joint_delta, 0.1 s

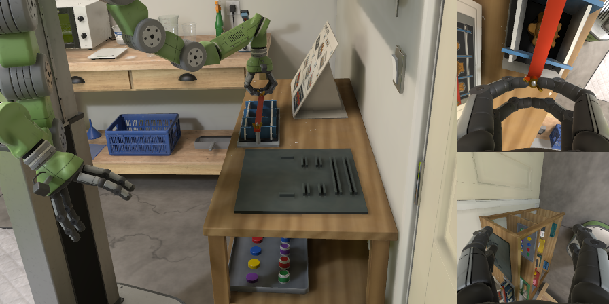R joints 56 -13 -9 147 163 143 -117, 335 -311 129, 56 22 -80, -73 -32 -60, 126, tips 18 -74 147, 18 74 147, -18 74 147, -18 -74 147. L joints 61 24 22 59 132 132 102, 331 653 62, 0 0 -100, -86 -52 0, 10, tips 18 13 130, 18 -13 130, -18 -7 130, -18 4 130. Torso joints 792. Base. Camera 937 -977 640, -38 82 -42, 92 39 -6

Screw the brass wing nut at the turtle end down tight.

R501501500499500500499500i500500500 L492504520465511481246490t500489494i500516491m500516490r500485490 B500500500
